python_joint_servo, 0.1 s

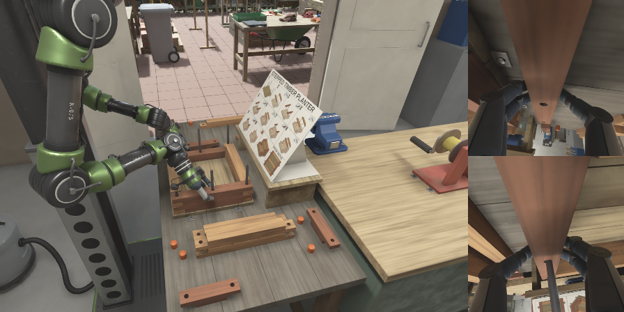R joints -39 -30 114 -45 -87 -37, 340 -153 902, 51 10 -85, -5 99 9, 31, tips 0 -24 144, 12 24 146, -12 24 146. L joints -13 -38 108 -49 -60 -45, 299 250 846, 50 -8 -86, 3 100 -8, 31, tips 0 24 144, 12 -25 146, -12 -25 147. Torso joints 775. Base. Camera 230 -921 1626, 21 78 -59, 97 -25 1
right.servo_j([-0.679, -0.520, 1.982, -0.782, -1.514, -0.653])
right.gripper.move(0.031)
right.move_thumb(0.000, -0.024, 0.144)
right.move_index(0.012, 0.024, 0.146)
right.move_middle(-0.012, 0.024, 0.146)
left.servo_j([-0.222, -0.661, 1.878, -0.851, -1.054, -0.785])
left.gripper.move(0.031)
left.move_thumb(0.000, 0.024, 0.144)
left.move_index(0.012, -0.025, 0.146)
left.move_middle(-0.012, -0.025, 0.147)
torso.move(0.775)
base.move(0.000, 0.000, 0.000)

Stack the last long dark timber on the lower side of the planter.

right.servo_j([-0.677, -0.520, 1.981, -0.781, -1.513, -0.655])
right.gripper.move(0.017)
right.move_thumb(0.000, -0.017, 0.142)
right.move_index(0.012, 0.016, 0.144)
right.move_middle(-0.012, 0.016, 0.144)
left.servo_j([-0.220, -0.680, 1.940, -0.834, -1.080, -0.821])
left.gripper.move(0.016)
left.move_thumb(0.000, -0.008, 0.128)
left.move_index(0.012, 0.002, 0.136)
left.move_middle(-0.012, 0.003, 0.135)
